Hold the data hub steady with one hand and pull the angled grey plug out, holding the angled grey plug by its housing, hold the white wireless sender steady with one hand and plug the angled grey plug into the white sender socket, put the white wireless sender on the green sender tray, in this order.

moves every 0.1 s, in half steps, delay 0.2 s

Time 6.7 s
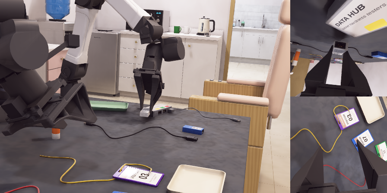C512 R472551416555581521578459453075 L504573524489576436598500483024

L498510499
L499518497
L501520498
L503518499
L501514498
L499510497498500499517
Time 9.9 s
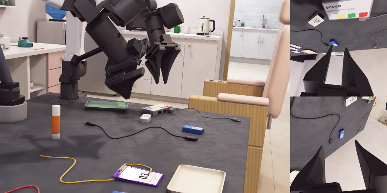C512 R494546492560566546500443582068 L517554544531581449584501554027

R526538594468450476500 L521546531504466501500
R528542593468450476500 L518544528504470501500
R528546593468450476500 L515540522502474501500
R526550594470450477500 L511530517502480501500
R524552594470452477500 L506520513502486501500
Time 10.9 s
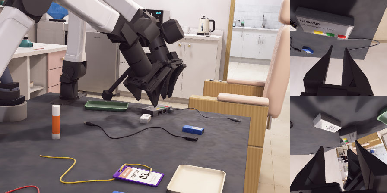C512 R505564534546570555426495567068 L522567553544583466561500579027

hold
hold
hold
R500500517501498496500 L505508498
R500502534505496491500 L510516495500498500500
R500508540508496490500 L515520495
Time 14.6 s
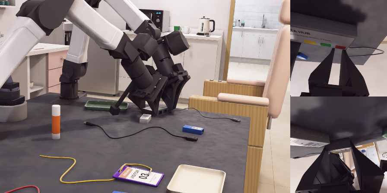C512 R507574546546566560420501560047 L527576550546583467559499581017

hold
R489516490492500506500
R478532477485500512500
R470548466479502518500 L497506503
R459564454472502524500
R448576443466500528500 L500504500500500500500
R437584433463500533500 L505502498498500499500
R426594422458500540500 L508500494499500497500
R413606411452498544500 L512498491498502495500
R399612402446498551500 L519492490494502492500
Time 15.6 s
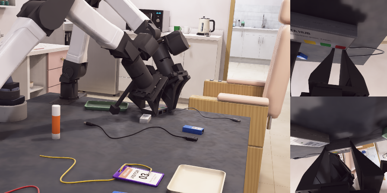C512 R506575545544568558420500560048 L527576550546583467559500581017

R387620389441496557500 L526488486494502487500
R373624380437496562500 L533484480491502484500
R361630373435494568500 L542480477490504481500
R352628374436490571500 L553470470486504474500
R346622379440488572500 L566460464482506466500
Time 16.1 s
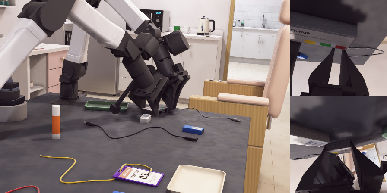C512 R505577545541571557420499559048 L527576550546582467559500581017

R338622384443484575500 L577450457480508461500
R332618389444482578500 L587440453478508456500
R329616392444480578500 L594430451478508450500
R335616392445486576500 L572438464483506460500
R341616392445490576500 L545458476488504474500
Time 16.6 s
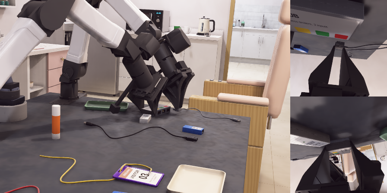C512 R503578545538572558417498556048 L535571545555573459561499579017

R344616391446490574500 L530468481490504481500
R343616393 L519480490494504487500
hold
R348616390446496574500 L501496496
hold
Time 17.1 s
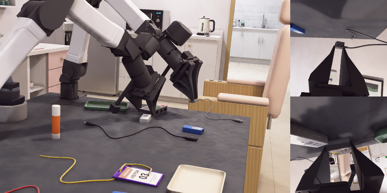C512 R502578545535572560415498552048 L543564541565559452563494578017

hold
hold
hold
hold
hold
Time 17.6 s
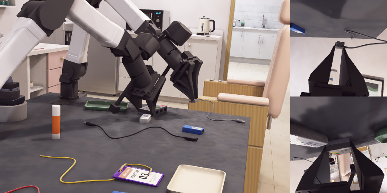C512 R502578545535572560415498552048 L543564541565559452563494578017

hold
hold
hold
hold
hold
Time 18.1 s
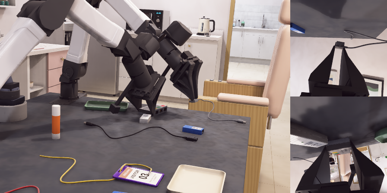C512 R502578545535572560415498552048 L543564541565559452563494578017

hold
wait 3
R381588411458500559500 L501484498
R414562431470506542500 L503472499498500499500
R447540451482510527500 L499474502493498502500
R476526472491514514500 L494484500487496506500
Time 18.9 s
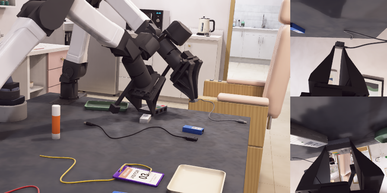C512 R502578545535572560415498552048 L543563541565559452563494578017

R500512487497514503500 L490488503480494510500
R519500500502512494516 L490488505473492511500
R518500504502508494500 L489490507469490514500
R508498503503504499500 L489488507469490514500
L489488507469490514500
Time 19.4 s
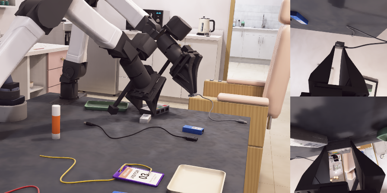C512 R506574546545566560419501559061 L542559541564556447560507580017

R497498501 L489486507468490512500
R498490499 L490486505468490512500
R498476495 L490486505468490512500
R493458491 L489488507467490514500
R488448485502498501482 L489488507469490514500
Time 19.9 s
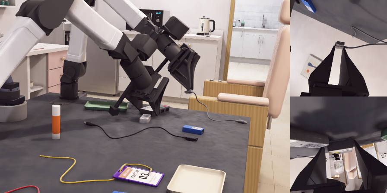C512 R507573546546565560420502560064 L539556543563549439551533579017

R490462469500488500500 L489488507469490514500
R494486451496474499500 L489486507468490512500
R495504432494460500500 L489486507468492512500
R494508423494452498500 L489486507470492513500
R492512423494452498500 L492488506473492511500
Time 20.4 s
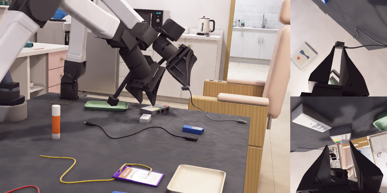C512 R505565540542566563416502554046 L536554545563540433539558572017

R493512430494458498500 L494490504478492509500
R495510443496468499500 L495492502483494507500
R495506462496478499500 L495494502488496504500
R497504480498488499500
hold
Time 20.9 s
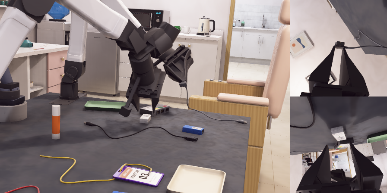C512 R504568523519568571402506520046 L534552546564532430528575560017

hold
hold
hold
hold
hold
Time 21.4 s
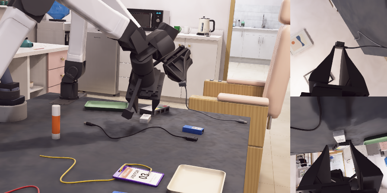C512 R504568521517568571402506517046 L534551546564531430527576559017

hold
R497502501
R499510510
R500520519502500501500
R501530522504500501500
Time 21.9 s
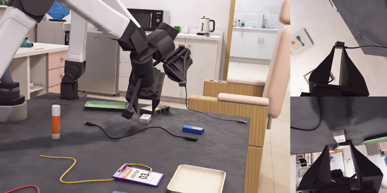C512 R504569521516568571402506517046 L534551546564531430527576559017

R501532520
R502526511
R502516507
hold
R499504502
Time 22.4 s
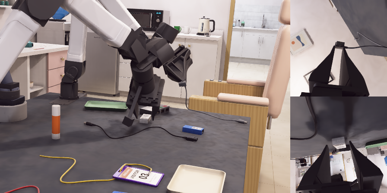C512 R504574525516567572402505517046 L534551546564531430527576559017

R500504500500500500460
R500502500500500500460
R499502502500500500460
hold
R500502500
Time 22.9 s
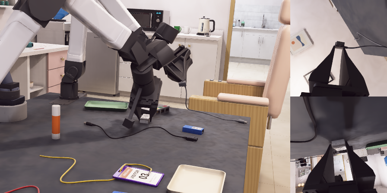C512 R504575525516567572402506517024 L534551546564531430527576559017

hold
hold
hold
hold
R498496499 L499494502493498502500
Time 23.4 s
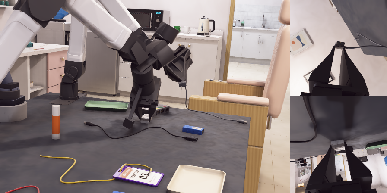C512 R504575525516567572402506517024 L534551546564531430527576559017

R498486499 L500492506485496505500
R498470499 L499488508478494509500
R501458503502502501500 L500488511473492511500
R502462507508506507500 L500486511470490513500
R500472513517510517500 L500486513470490513500
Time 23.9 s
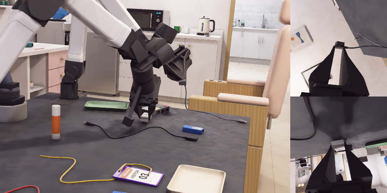C512 R504573525516567572402505517024 L534550547565528429523582553017

R496474518528516529500 L500484513470488513500
R499468521536520536500 L500484513470488513500
R500466523541524540500 L500484513468490512500
R499468525543524541500 L500486513468490512500
R499468525542524543500 L498486512470490513500
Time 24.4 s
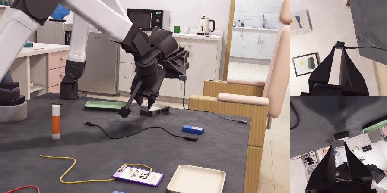C512 R504564528513555582405482527024 L534547550569517430508595531017

R500464523542524543500 L496484511470490513500
R503464522542524543500 L484488503478492509500
R503466522540522542500 L475494493488496504500
R503466522541522540500 L476498491
R503466522543524541500 L482500491
